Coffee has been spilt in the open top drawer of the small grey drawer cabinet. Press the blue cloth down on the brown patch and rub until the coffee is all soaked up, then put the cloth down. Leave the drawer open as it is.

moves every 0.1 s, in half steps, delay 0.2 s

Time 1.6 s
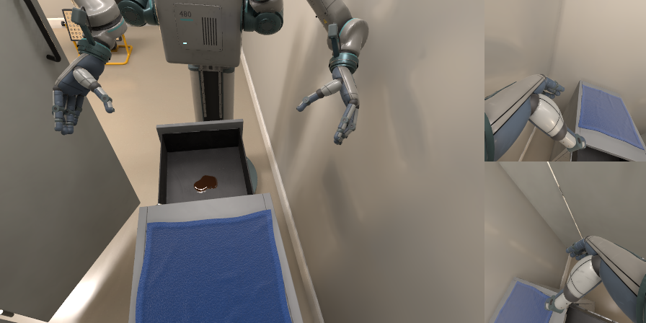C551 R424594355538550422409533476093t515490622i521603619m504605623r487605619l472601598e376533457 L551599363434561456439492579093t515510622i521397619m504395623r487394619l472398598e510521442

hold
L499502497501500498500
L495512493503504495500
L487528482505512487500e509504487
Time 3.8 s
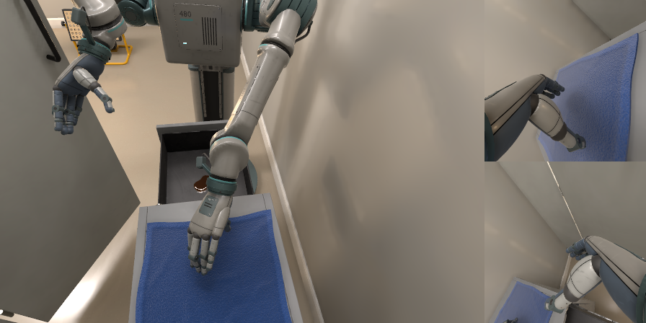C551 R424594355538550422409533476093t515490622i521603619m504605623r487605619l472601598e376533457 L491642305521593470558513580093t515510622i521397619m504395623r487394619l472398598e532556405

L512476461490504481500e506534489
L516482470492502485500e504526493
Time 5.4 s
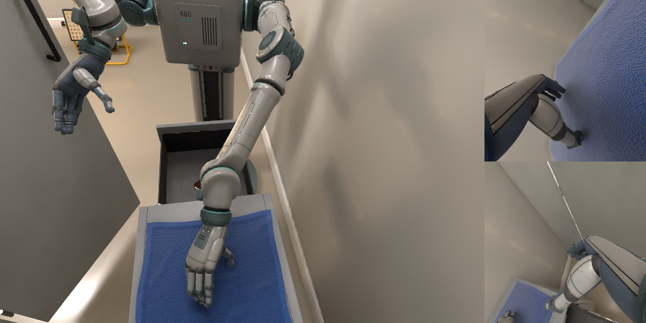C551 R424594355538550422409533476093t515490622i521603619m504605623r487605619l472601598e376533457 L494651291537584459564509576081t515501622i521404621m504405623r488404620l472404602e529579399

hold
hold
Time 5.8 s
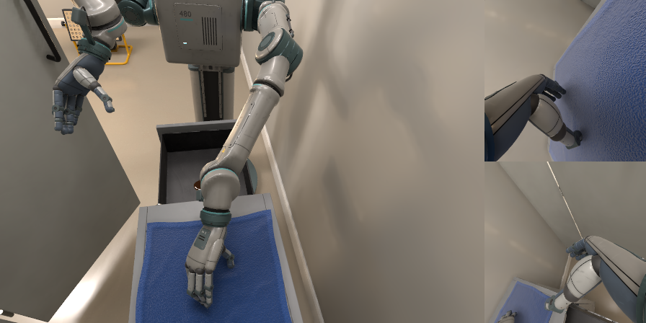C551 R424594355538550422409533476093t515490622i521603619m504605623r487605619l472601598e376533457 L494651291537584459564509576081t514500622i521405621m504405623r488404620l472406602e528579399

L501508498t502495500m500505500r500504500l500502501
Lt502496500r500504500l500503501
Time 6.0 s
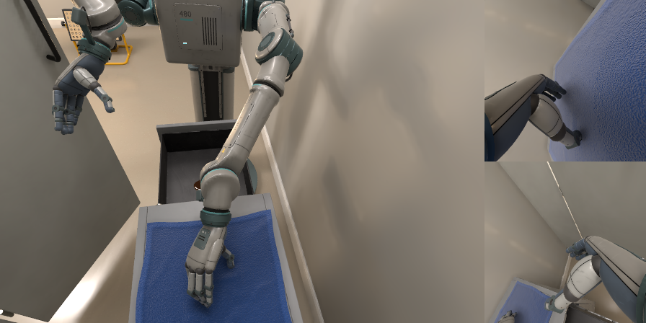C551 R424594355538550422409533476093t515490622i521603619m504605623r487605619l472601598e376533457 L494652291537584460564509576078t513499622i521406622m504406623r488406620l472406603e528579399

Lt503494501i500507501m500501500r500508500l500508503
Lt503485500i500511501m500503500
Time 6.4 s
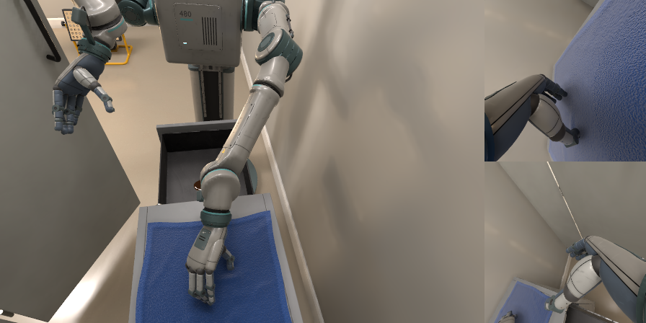C551 R424594355538550422409533476093t515490622i521603619m504605623r487605619l472601598e376533457 L494652291537584460564508576064t512493622i521416623m504411623r488415620l472413605e528579399

Lt504479496i500513498m500508499r500504500l500503501
L498504499500500500500t503488497i500511498m500509499r500509500l500508502
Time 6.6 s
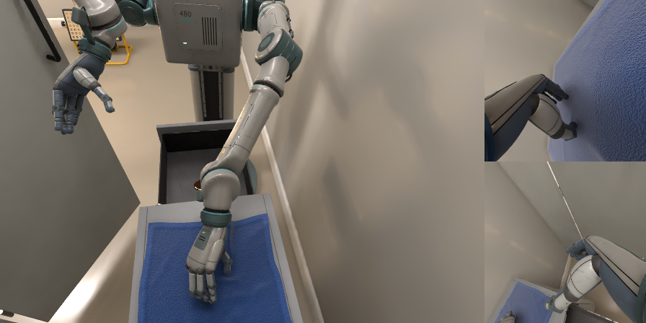C551 R424594355538550422409533476093t515490622i521603619m504605623r487605619l472601598e376533457 L494652291537584459564509576048t513481621i521423623m504414623r488416620l472415606e528579399

Lt501499500i500506499r500509500l500509502
Lt500507502i500501500r500508500l500507501
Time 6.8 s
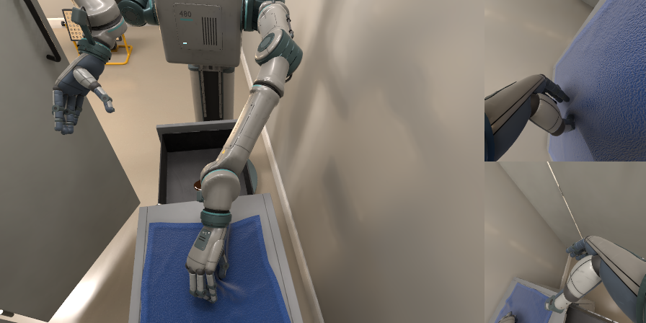C551 R424594355538550422409533476093t515490622i521603619m504605623r487605619l472601598e376533457 L494652291537584459564509576029t515469619i521429623m504419622r488419620l472417606e528579399

Lt500505502i500502500m500504500r500507500l500505501
Lt500506502i500498501m500501501r500501500l500501500
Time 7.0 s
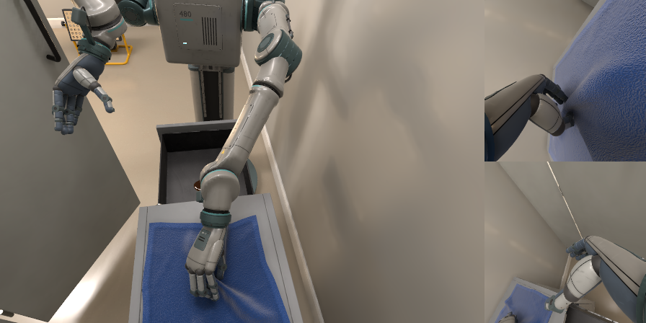C551 R424594355538550422409533476093t515490622i521603619m504605623r487605619l472601598e376533457 L494652290537584459564509576025t515468619i521432622m504423622r488425620l472424607e528579399

Lt500512502i500491501m500496501r500493500l500494499
Lt500516502i500485501m500492501r500488500l501491498
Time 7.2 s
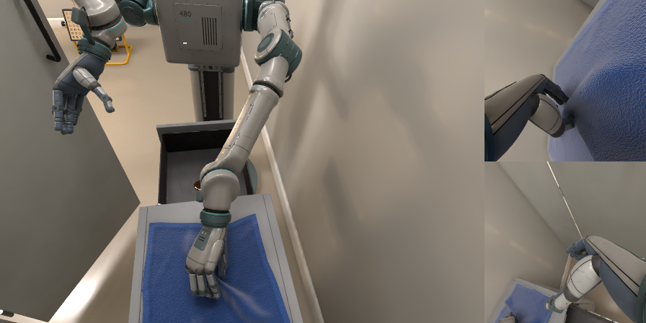C551 R424594355538550422409533476093t515490622i521603619m504605623r487605619l472601598e376533457 L494652291537584459564509576028t515471620i521432622m504425622r488429620l472426608e528579399

Lt501515501i501486500r500490500l500491498
Lt502512500i501490499m500496500
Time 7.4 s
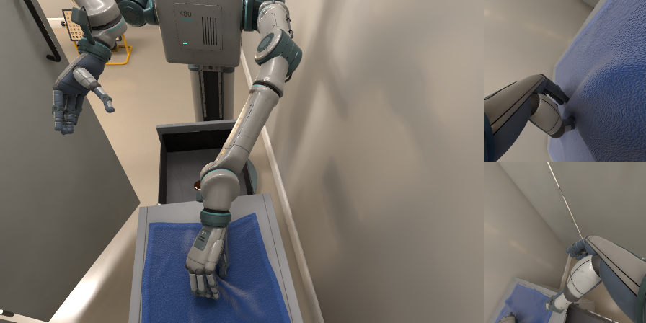C551 R424594355538550422409533476093t515490622i521603619m504605623r487605619l472601598e376533457 L494652291537583459564509576037t514476621i520427623m504422623r488424620l472423607e528579399

Lt503509500i501494499
Lt503502501i500502500m500503500r500503500l500502500
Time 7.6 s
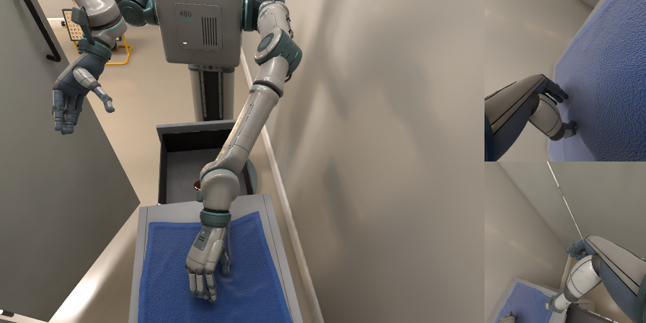C551 R424594355538550422409533476093t515490622i521603619m504605623r487605619l472601598e376533457 L494652291537583459564509576051t513484622i521418623m504418623r488418620l473417606e528579399

Lt503491499i500507500m500504499r500506500l500505501
Lt504476496i499515500m500508499
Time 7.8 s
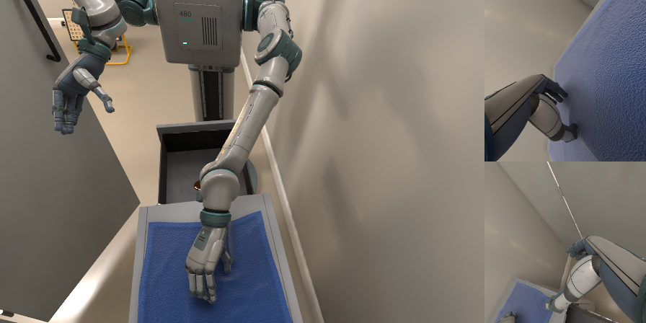C551 R424594355538550422409533476093t515490622i521603619m504605623r487605619l472601598e376533457 L494652291537583459564509576057t513488621i521415623m504417623r488417620l472416606e528579399

Lt505465490i499520498m500511498r500504500l500504501
Lt504477494i500514499m500508499r500504500l500504501
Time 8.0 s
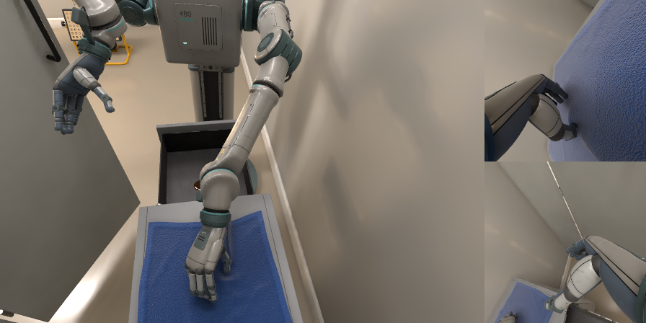C551 R424594355538550422409533476093t515490622i521603619m504605623r487605619l472601598e376533457 L494652291537583459564508576048t513483621i521420623m504421623r488421620l472419606e528579399

Lt501496499i500506499r500505500l500505501
Lt499505504i500503500m500505500r500510500l500510501
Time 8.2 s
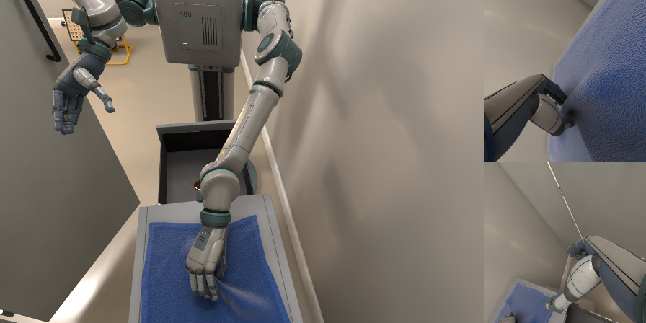C551 R424594355538550422409533476093t515490622i521603619m504605623r487605619l472601598e376533457 L494652291537584459564509576016t516460616i520432622m504428622r488423620l472422607e528579399

Lt499507504i500502500r500509500l500507501
Lt499508503i501499500m500501500r500503500l500502500
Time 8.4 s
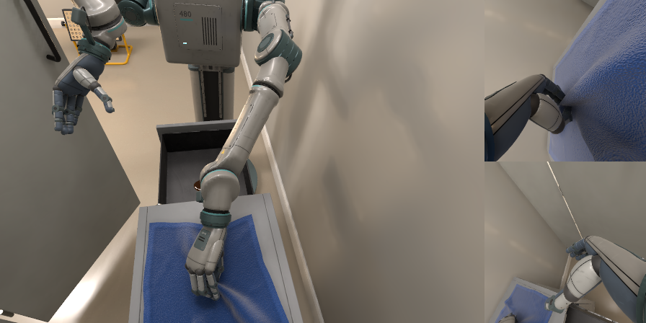C551 R424594355538550422409533476093t515490622i521603619m504605623r487605619l472601598e376533457 L494652291537584459564509576012t517459616i520434622m504430621r488427620l472425608e528579399

Lt499514503i501493500m500494501r500494500l500495499
Lt499517503i501490501m500491501r500490500l500492499
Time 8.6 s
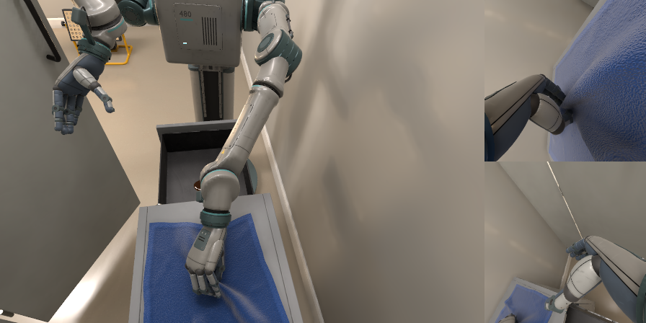C551 R424594355538550422409533476093t515490622i521603619m504605623r487605619l472601598e376533457 L494652291537584459564509576014t516463618i520434622m504433621r488433620l472431608e528580399

Lt500515502i500490501m500492501l500493499
Lt501512502i500492501
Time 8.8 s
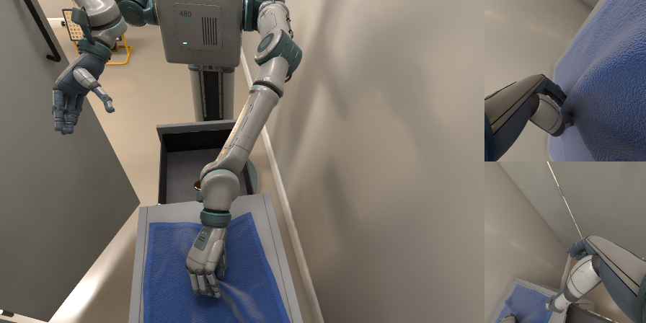C551 R424594355538550422409533476093t515490622i521603619m504605623r487605619l472601598e376533457 L494652291537584459564509576025t515470620i521431622m504429622r488429620l472427608e528579399

Lt502509501i500494500
Lt503508501l500499500
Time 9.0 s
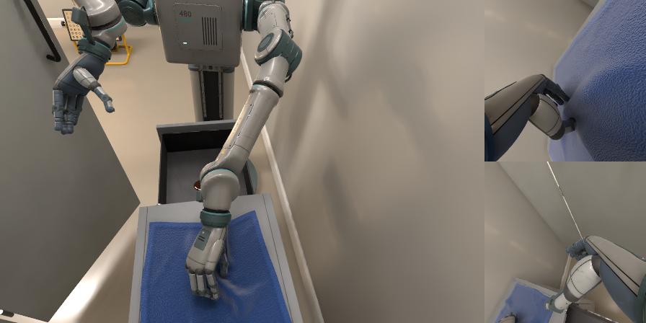C551 R424594355538550422409533476093t515490622i521603619m504605623r487605619l472601598e376533457 L494652291537584459564509576039t513478621i521425623m504424623r488424620l472422607e528579399

Lt503503501i501500500r500504500l500504501
Lt503488499i500507500m500503500
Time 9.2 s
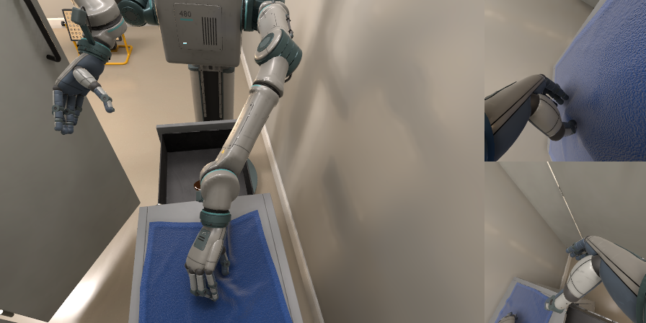C551 R424594355538550422409533476093t515490622i521603619m504605623r487605619l472601598e376533457 L494652291537583459564509576045t513482621i521421623m504423623r488423620l472422607e528579399

Lt504473494i500515499m500506499
Lt506463486i499520496m500510497
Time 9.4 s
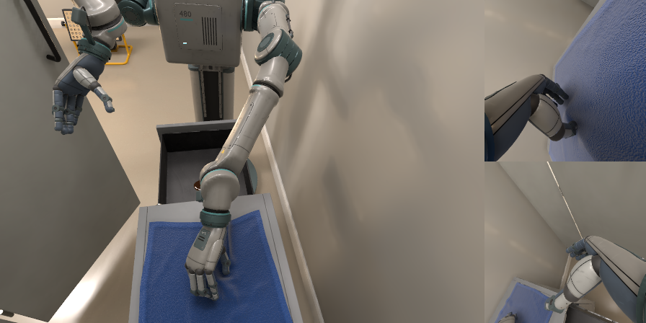C551 R424594355538550422409533476093t515490622i521603619m504605623r487605619l472601598e376533457 L494652291537583459564509576046t513483622i521421623m504423623r488425620l472424607e528579399

Lt504471488i500518496m500511497r500505500l500504500
Lt501490497i500510498m500508499r500507500l500506500
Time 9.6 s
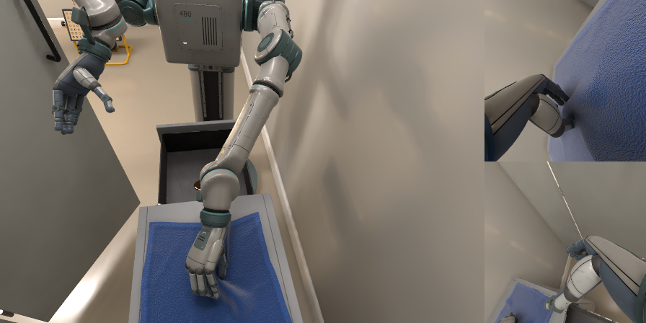C551 R424594355538550422409533476093t515490622i521603619m504605623r487605619l472601598e376533457 L494652291537584459564509576021t515465619i521430623m504428622r488427620l472426608e528579399

Lt500502503i500504500m500503501r500507500l500506500
Li500505499m500501501r500505500l500506500
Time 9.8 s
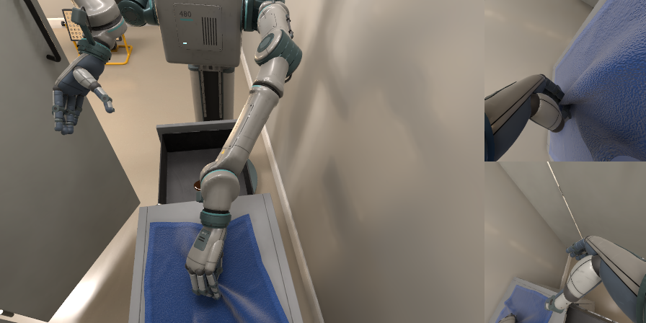C551 R424594355538550422409533476093t515490622i521603619m504605623r487605619l472601598e376533457 L494652291537584459564509576002t517453614i521436621m504435620r488430620l473428608e528580399

L500504500t499504503i500504500m500501501r500504500l500505500
Lt500500501i500506499m500502500r500504500l500504500
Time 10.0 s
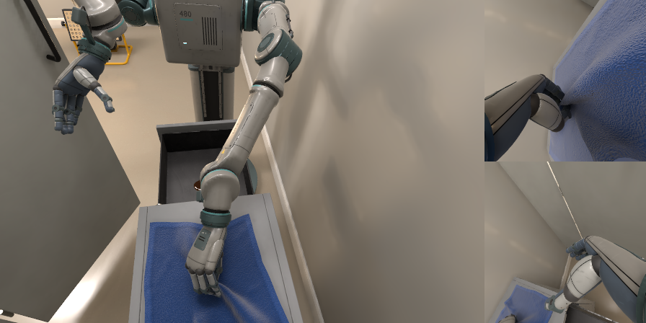C551 R424594355538550422409533476093t515490622i521603619m504605623r487605619l472601598e376533457 L494652291537584459564509576003t517455616i521437622m504436621r488435620l473433608e528579399

Lm500502500
Lt500499500i500504499m500502500r500503500l500502500
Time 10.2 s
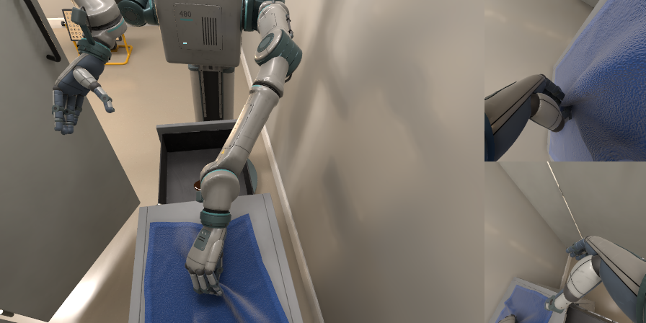C551 R424594355538550422409533476093t515490622i521603619m504605623r487605619l472601598e376533457 L494652291537584459564509576004t517456617i520437622m504437622r488437620l473435608e528579399

Lt501493497i500508498m500504499l500502500
Lt501488495i500511498m500505499
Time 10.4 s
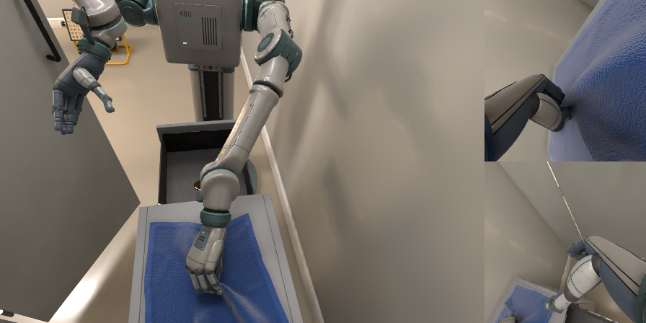C551 R424594355538550422409533476093t515490622i521603619m504605623r487605619l472601598e376533457 L494652291537584459564509576003t517456617i520438622m504438621r488439620l473437608e528579399

Lt502481490i500516496m500507498
Lt503478488i500518494m500507497r500502500l500502500
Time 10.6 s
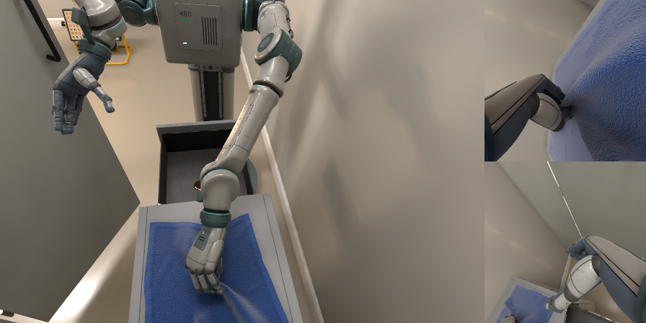C551 R424594355538550422409533476093t515490622i521603619m504605623r487605619l472601598e376533457 L494652291537584459564509576002t517456617i520438622m504439621r488440620l473438608e528579399

Lt503477486i499520493m500508497r500503500l500503500
Lm501508497r500503500l500503500
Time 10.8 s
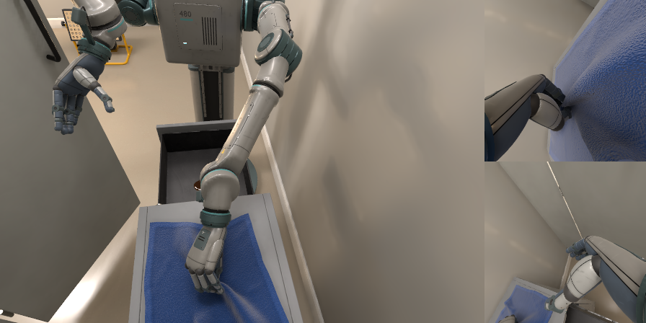C551 R424594355538550422409533476093t515490622i521603619m504605623r487605619l472601598e376533457 L494652291537584459564509576000t517455618i521439623m504441621r488440620l473439608e528579399

hold
hold
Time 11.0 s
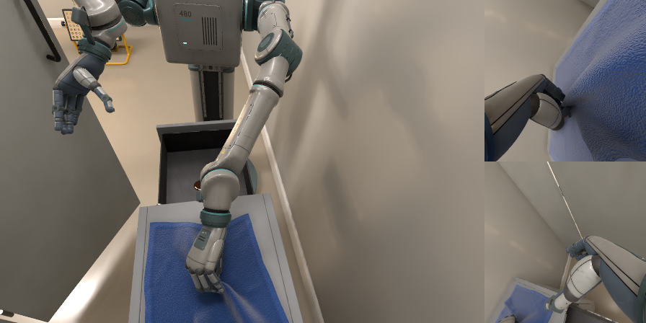C551 R424594355538550422409533476093t515490622i521603619m504605623r487605619l472601598e376533457 L494652291537584459564509576000t516454617i520438622m504442621r488442620l473441608e528579399

Lt504477486i501521493m500508497l500501500
L503500499r500501499e506502501
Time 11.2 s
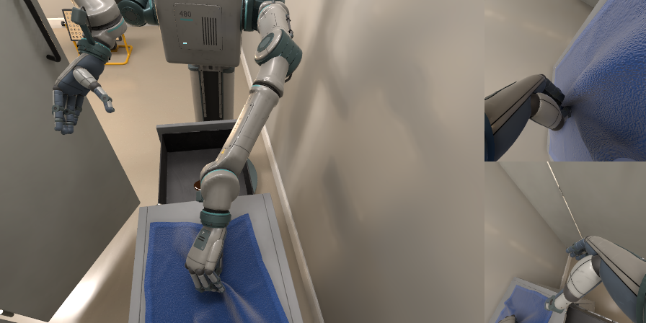C551 R424594355538550422409533476093t515490622i521603619m504605623r487605619l472601598e376533457 L494652291537584459564509576000t516454617i519438622m504442621r488444620l473442608e528579399

L501484503e512492499
L499464506t503477486r500501500l500501500
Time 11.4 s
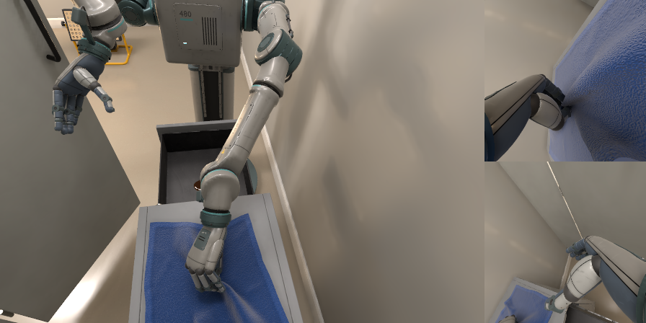C551 R424594355538550422409533476093t515490622i521603619m504605623r487605619l472601598e376533457 L494652291537584459564509576000t517454617i522438623m504442622r488444620l473442608e529579399

L498438517m501508497
L495420531
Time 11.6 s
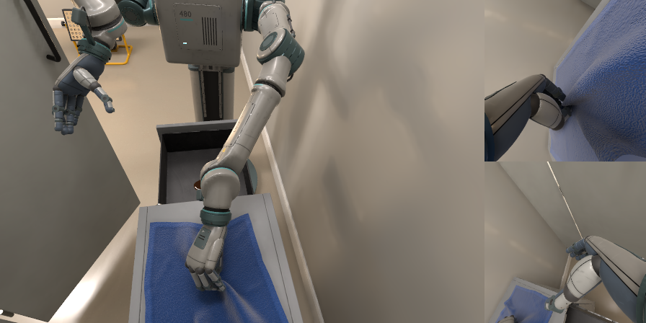C551 R424594355538550422409533476093t515490622i521603619m504605623r487605619l472601598e376533457 L494650291537584459564509576000t518454618i522438623m504443622r488445619l473442608e529579399

L495404543r500501500e540420523
L493396548t502476486i497522492m500508496
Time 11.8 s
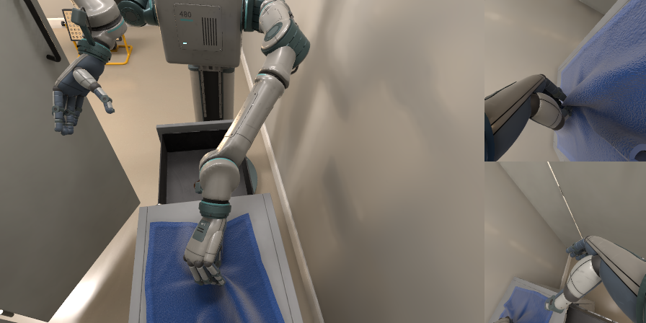C551 R424594355538550422409533476093t515490622i521603619m504605623r487605619l472601598e376533457 L494643293537584459564509576000t518454618i523438623m504443622r488445620l473443607e531574400

L493392551
L491400556502498501500
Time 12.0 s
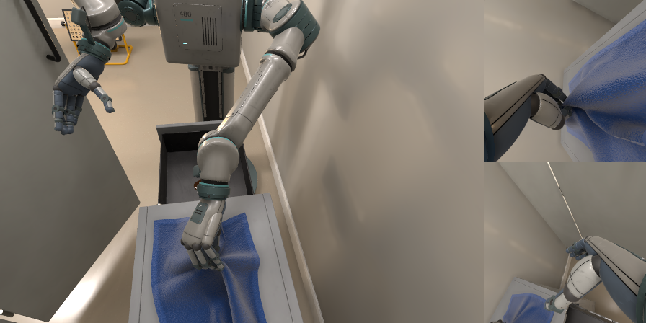C551 R424594355538550422409533476093t515490622i521603619m504605623r487605619l472601598e376533457 L493629299537583459564509576000t517453618i521438623m504443622r488445620l473443607e537560404

L490408567502496501500l500501500e529432543
L487416579499494502500e528432549
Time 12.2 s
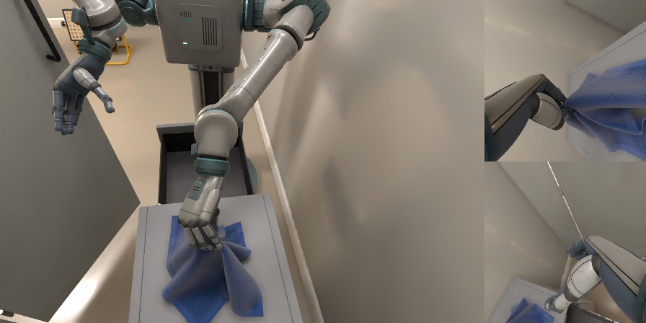C551 R424594355538550422409533476093t515490622i521603619m504605623r487605619l472601598e376533457 L492621304537583459564509576000t516453618i519438622m504443622r488446620l473443607e539556406

L484434594499490502500e524434553
L482450603498488504500e516438556
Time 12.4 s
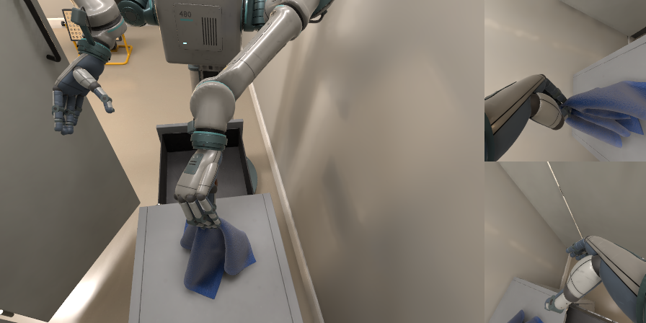C551 R424594355538550422409533476093t515490622i521603619m504605623r487605619l472601598e376533457 L491611311537584459563510577000t516453618i518438622m503443622r488446620l473444607e542548411

L478470610500486504500e509444557
L480486614500484504500e501450555
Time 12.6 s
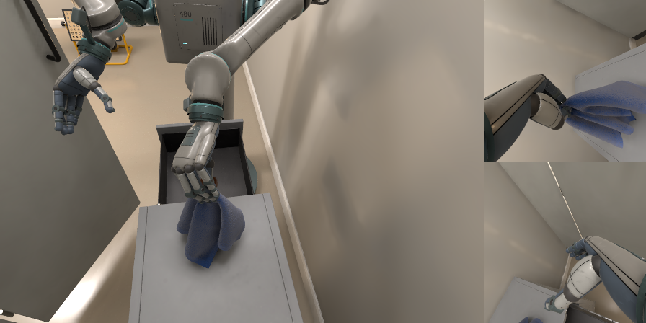C551 R424594355538550422409533476093t515490622i521603619m504605623r487605619l472601598e376533457 L489605322538583460560511579000t516453618i518438622m503443622r488446620l473444607e545541416

L480498614498484504500e493454551
L480506611497484505500e484456548
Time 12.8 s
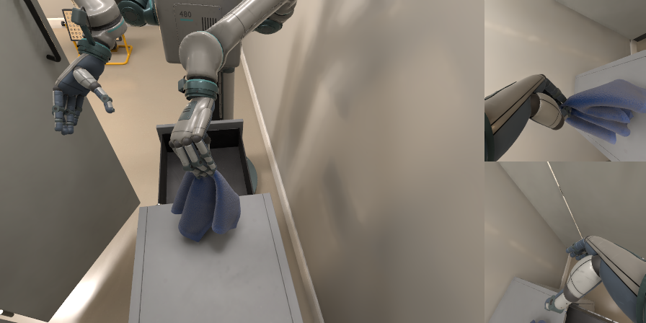C551 R424594355538550422409533476093t515490622i521603619m504605623r487605619l472601598e376533457 L487602334538584461556513582000t516453618i518438622m503443622r488446620l473444607e546535423

L479512613497482505500e475458548
L479516613499482506500m501509496e469464545
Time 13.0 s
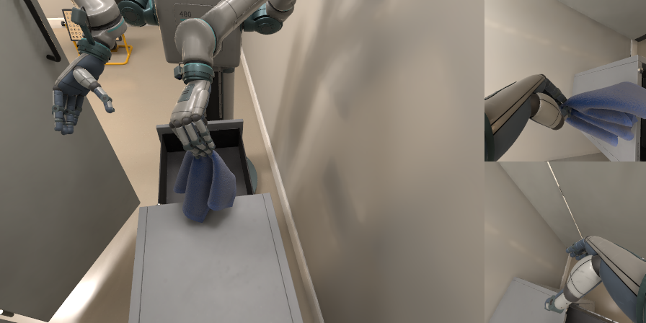C551 R424594355538550422409533476093t515490622i521603619m504605623r487605619l472601598e376533457 L485602346539584462551515585000t516453618i518438622m503443622r488446620l473444607e546530428

L481522605499482506500e478480525
L483530593499482506500e482494504
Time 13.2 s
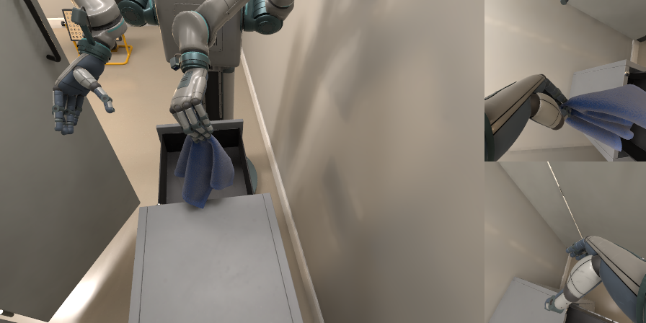C551 R424594355538550422409533476093t515490622i521603619m504605623r487605619l472601598e376533457 L483604358539584463545517588000t516453618i518438622m503443622r488446620l473444607e544525434

L487544577501482507500e477502488
L488554561503484508500e461500488
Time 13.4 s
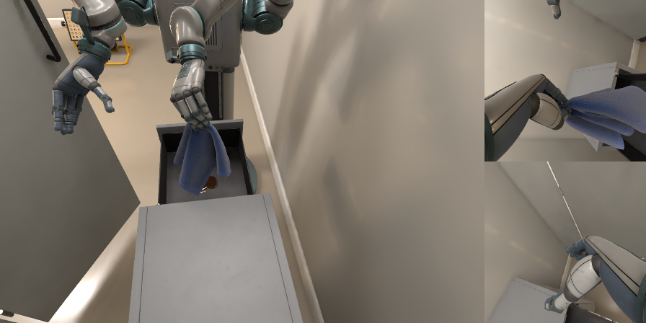C551 R424594355538550422409533476093t515490622i521603619m504605623r487605619l472601598e376533457 L481606369539585465539519590000t516453618i518438622m503443622r488446620l473444607e541523437

L491552543503486508500e457498491
L494542528501490507500
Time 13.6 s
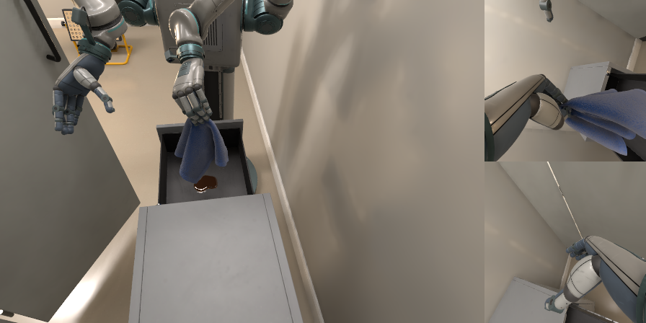C551 R424594355538550422409533476093t515490622i521603619m504605623r487605619l472601598e376533457 L480611377539586467533520592000t515453618i518438622m503443622r488446620l473444607e539523436

L497524514500494504500
hold
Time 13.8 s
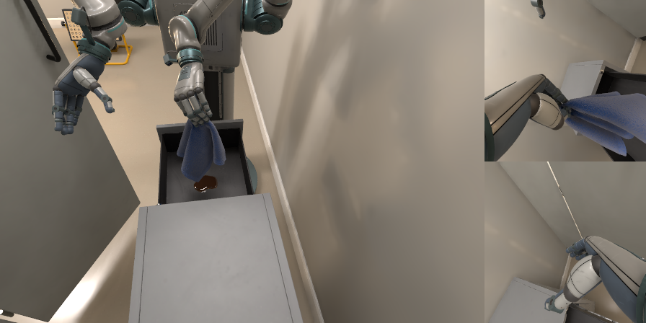C551 R424594355538550422409533476093t515490622i521603619m504605623r487605619l472601598e376533457 L479616381538587470528521594000t515453618i518438622m503443622r488446620l473444607e534523435

hold
hold
